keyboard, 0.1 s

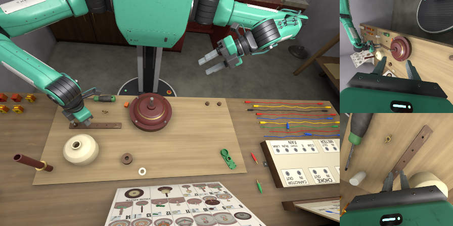R -269 636 300, 0 100 0, 76 0 -65, 20. L 200 406 454, -71 70 -7, 70 71 5, 56. Base. Camera 694, 13 86 50, 99 -15 0

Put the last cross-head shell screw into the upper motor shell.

R> f7
